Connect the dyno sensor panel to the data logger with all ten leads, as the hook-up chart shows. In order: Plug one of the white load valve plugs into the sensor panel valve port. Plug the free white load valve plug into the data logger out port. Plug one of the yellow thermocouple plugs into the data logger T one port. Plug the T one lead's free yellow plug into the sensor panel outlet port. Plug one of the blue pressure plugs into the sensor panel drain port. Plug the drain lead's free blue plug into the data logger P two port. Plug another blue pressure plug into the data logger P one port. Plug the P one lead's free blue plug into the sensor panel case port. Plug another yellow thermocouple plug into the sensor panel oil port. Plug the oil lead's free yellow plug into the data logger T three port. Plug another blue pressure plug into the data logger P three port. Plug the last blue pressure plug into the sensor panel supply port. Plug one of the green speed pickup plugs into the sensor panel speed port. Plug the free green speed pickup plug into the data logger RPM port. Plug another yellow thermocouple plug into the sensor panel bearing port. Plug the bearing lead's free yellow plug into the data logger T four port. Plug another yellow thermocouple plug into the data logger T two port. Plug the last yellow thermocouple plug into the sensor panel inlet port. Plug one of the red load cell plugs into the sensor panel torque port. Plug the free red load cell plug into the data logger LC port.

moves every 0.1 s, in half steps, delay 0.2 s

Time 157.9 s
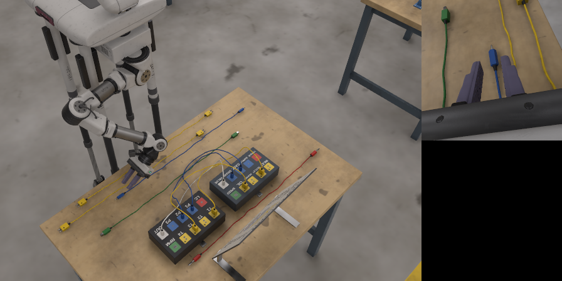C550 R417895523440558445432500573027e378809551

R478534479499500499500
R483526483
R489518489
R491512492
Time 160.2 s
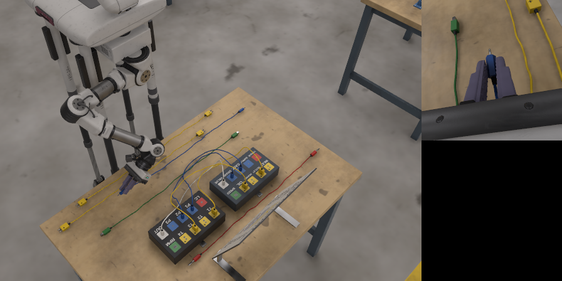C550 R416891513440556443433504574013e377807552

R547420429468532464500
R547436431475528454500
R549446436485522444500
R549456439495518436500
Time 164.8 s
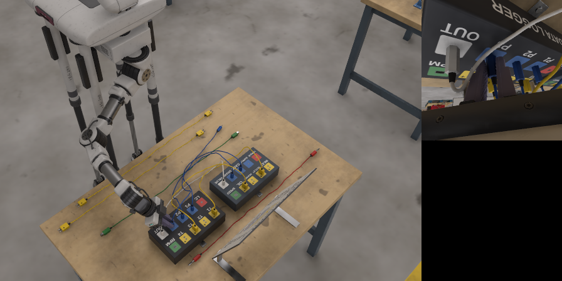C550 R470889474557582499502500600013e387850550

hold
hold
R500500500
hold
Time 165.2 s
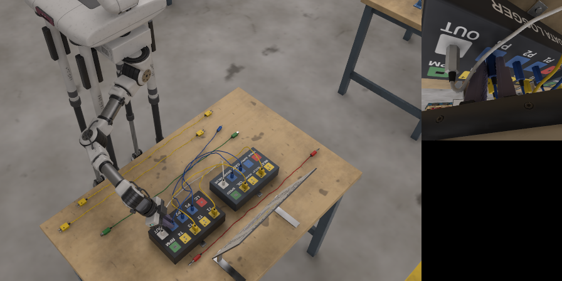C550 R470889474556583500502499600013e387849549

hold
hold
R500500500500500500517
hold
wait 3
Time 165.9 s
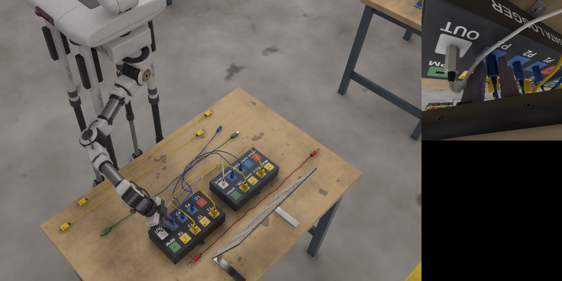C550 R470889474556583499502499600026e387849549

hold
R497494500
R489476500
R479452499
R469430500
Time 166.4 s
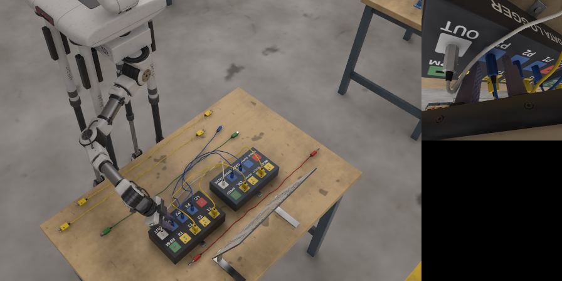C550 R470889474556583499502499600030e387849549

R465408502
R470386505
R493380516497492500507
R540400539487478499500
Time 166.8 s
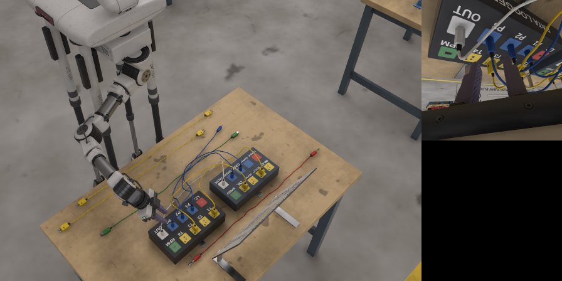C550 R463873474556583499502499600030e383843549

R572432558475462500500
R577464564463444501500
R562482560455434501500
R552494556450428499500
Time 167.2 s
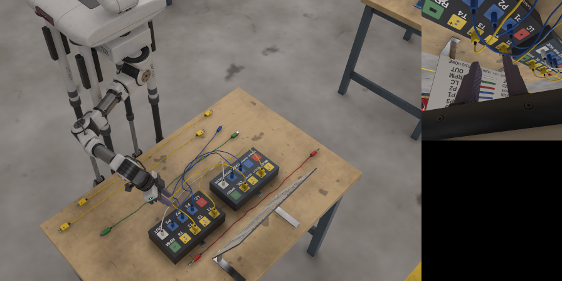C550 R469856481556583500489508599031e382834548

R545496555450428499500e506522500
R542498552452428501500
R537500550452428501500
R535502548450426499500
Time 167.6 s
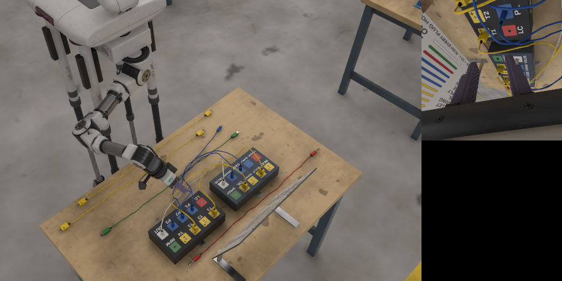C550 R482853493556583499441540570037e383836548

R532504548450426499500
R532504548452426501500
R532504548452426501500
R529506548455426501500
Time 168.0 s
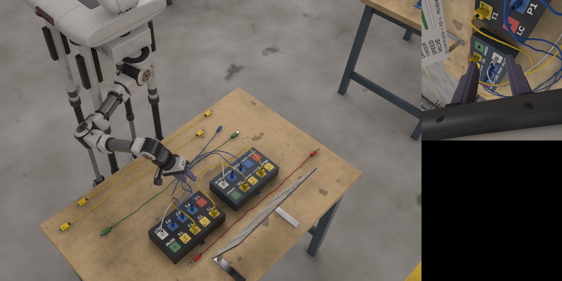C550 R489854503556583500418555516037e384839548

R526508548456424499500
R526508548458424501500
R525508549459422499500
R525508549460422498500
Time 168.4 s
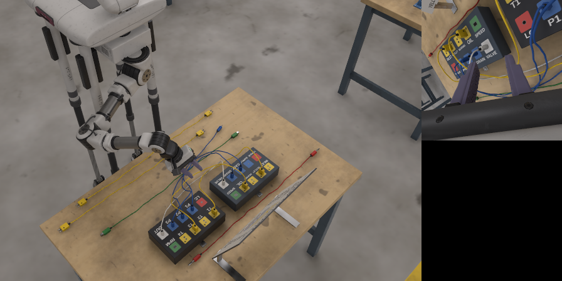C550 R494855511555583502423552463037e386840547

R523510551462420496500
R523510551463420498500
R523510551465420496500
R523512553466418495500
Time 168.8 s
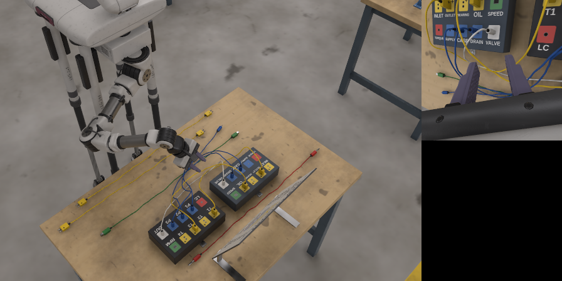C550 R499857523553584509463533413037e389842546

R522514555467418491500
R522514558470418488500
R522514561473418488500
R522516563474418486500
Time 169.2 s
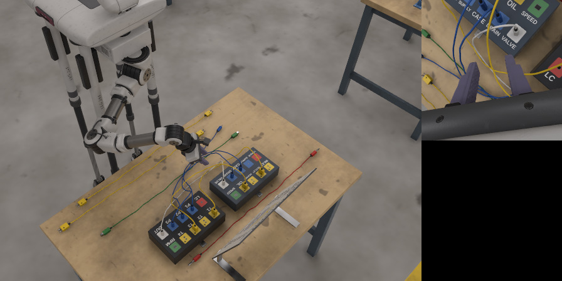C550 R504859533549585519518511402037e394844544

R522520566479416485500e538528495
R522522572481416482500
R524526585488420483500
R527536604501430487500
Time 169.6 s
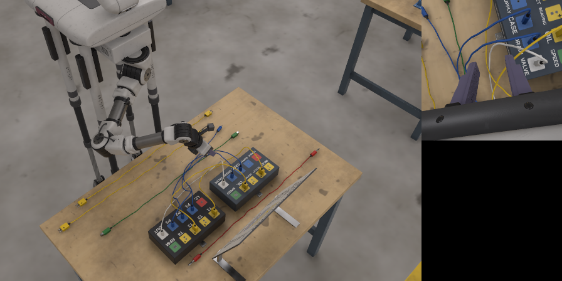C550 R508863546543585531569492428037e400848543

R527548624514444497500
R527558638526462505500
R523568643528474511500
R517576637527482512500
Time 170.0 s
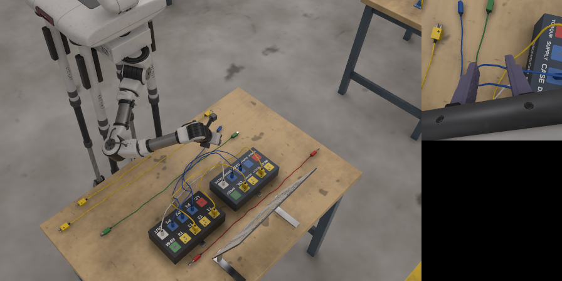C550 R513870568530581551593488465037e410855543

R512578620521488510500
R508576595511494505500
R507566571506498503500
R503550545
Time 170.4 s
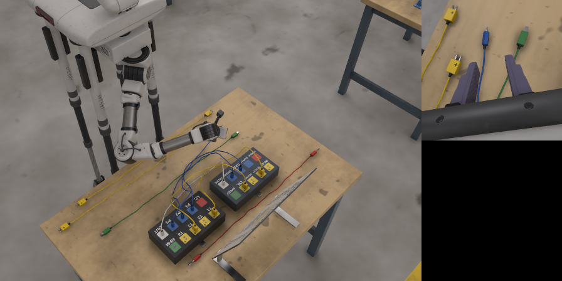C550 R517886594517572567597500475037e419867547

R502534527
hold
hold
hold
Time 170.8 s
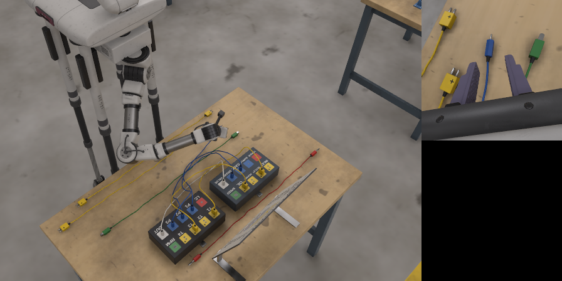C550 R517895603516572568597501476037e420873551

R500500500
R500500500500500500489
R499504504501504499500e492516511
R497510511506510497500e479526522
R497514517510518496500e464536532
R499516518511524494500
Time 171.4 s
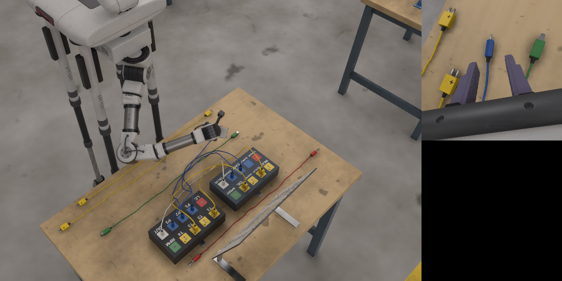C550 R517895603517572568597500475037e420874552

R499518518513526493500
R502518518515526493500
R505520521515524493500
R506522525514522494500
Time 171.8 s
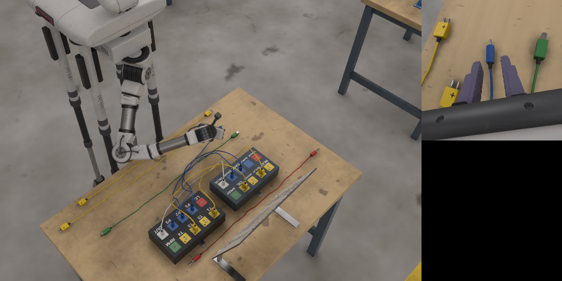C550 R517898607530566569592499461026e412882559

R507522524508514497500
R506522520
R506518514
R504512510
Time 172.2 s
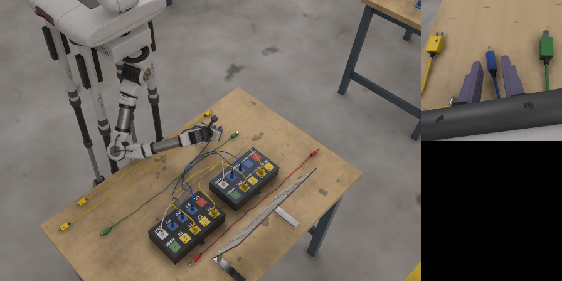C550 R518902612543558570585500448026e405889568

R504508507
R503508506
hold
R501504504
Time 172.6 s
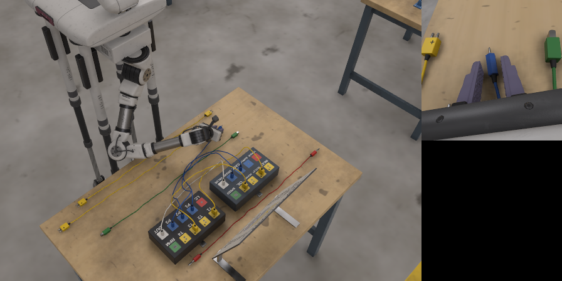C550 R519905614543558570585500448026e405890569

R501504504500500500474
hold
hold
hold
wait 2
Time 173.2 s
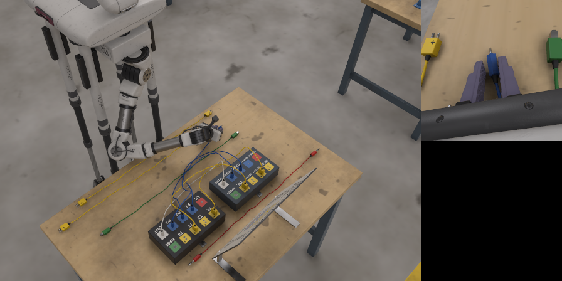C550 R519905615543557570585500448013e405890569

hold
hold
R498484493
R496462485e503492489
R493434476496498499500e508482474
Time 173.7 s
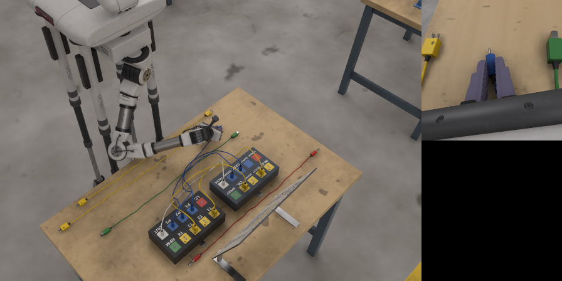C550 R519905615543557570585500448012e405890569

R495418470489498500500e519468457
R502408460473498502500e536438432
R509406453460496503500e554410413
R516408449449494504500e569386406
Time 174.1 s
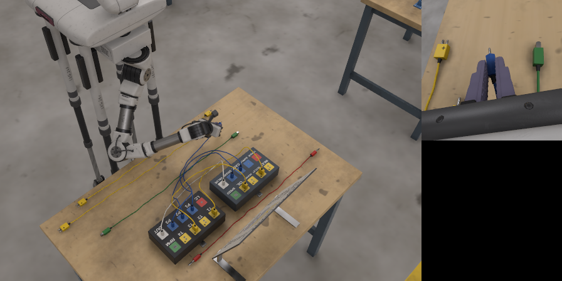C550 R518894610543560568585498448012e407886564

R523414445445492505500
R529422442441492506500
R533430437441490509500
R536438434441488512500
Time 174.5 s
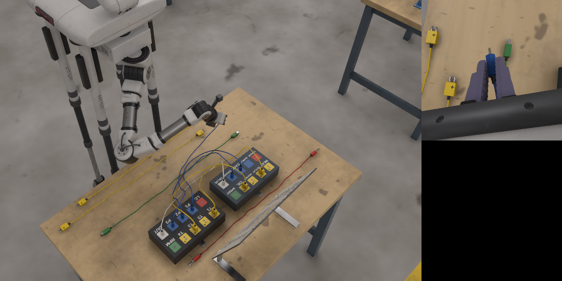C550 R522874598538582543588483456012e420865546

R540446430441488515500
R544454423441488518500
R548462419442488519500
R551478416442488522500e572390515
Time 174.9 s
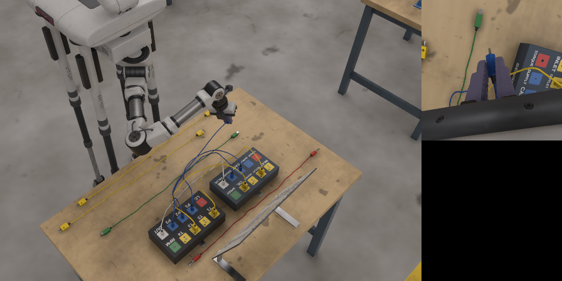C550 R529862585527596508593476472012e437837537

R554496413444486523500e567392523
R555518412447488526500
R555538414449488526500
R547562426456490525500
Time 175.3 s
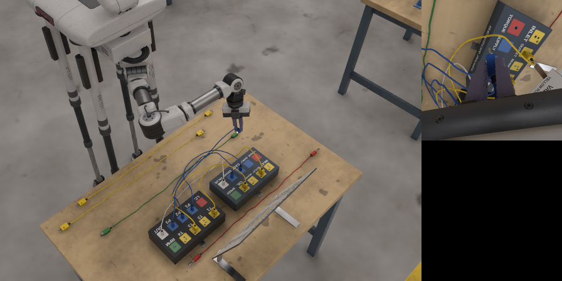C550 R540858568513595472598483489012e452814540

R537578439462492522500
R523584459475496514500
R514580477486498509500
R504564490
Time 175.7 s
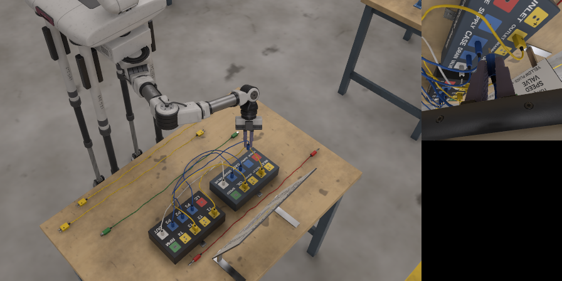C550 R548867555501586449600497497012e466808546

R503546497
R501524499
hold
hold
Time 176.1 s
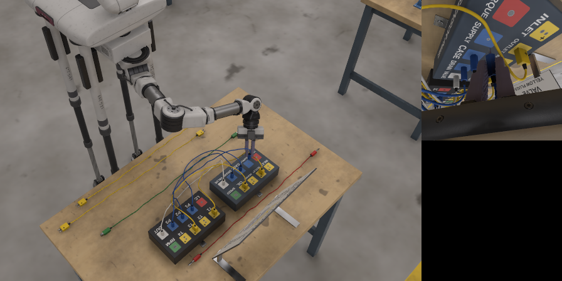C550 R550881552499582443600500498012e470813548

hold
R497506497
R497512494499498501500
R499516496
R500516500499500499500
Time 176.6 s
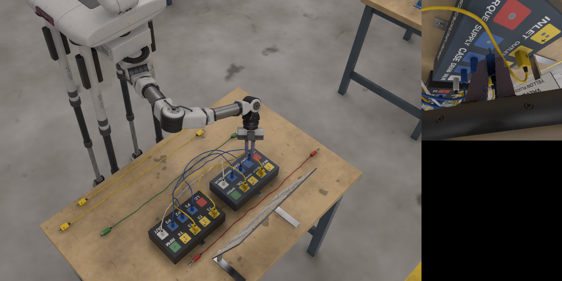C550 R550881552499582443600500498012e470814547

R500518500
R500522500
R500526500
R499530501
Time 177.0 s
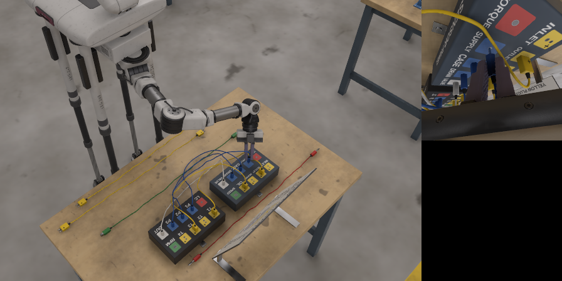C550 R550885551499582442600500499012e470816547

R499532501e503524500
R499536501
hold
hold
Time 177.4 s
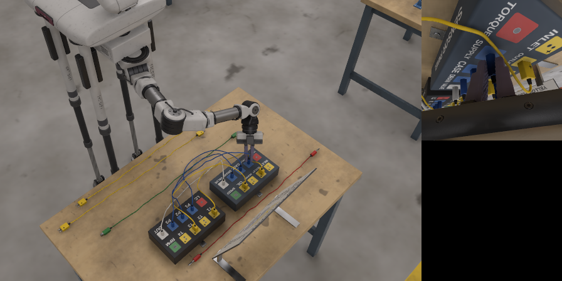C550 R550888551500581441600499499012e471818547

R497518500
R497508500
R497502500
R499498501
hold
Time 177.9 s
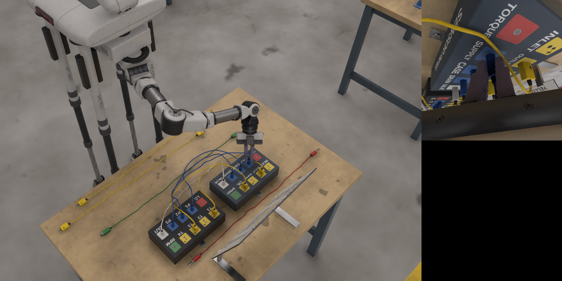C550 R550888551500581441600499499012e471818547

R499496501
hold
hold
R500500500500500500500
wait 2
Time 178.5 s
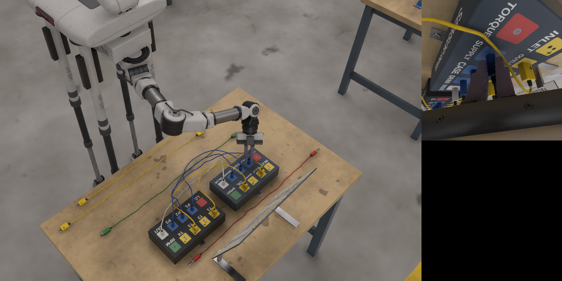C550 R550888551500582443600500499012e471818547

hold
R500500500500500500518
hold
hold
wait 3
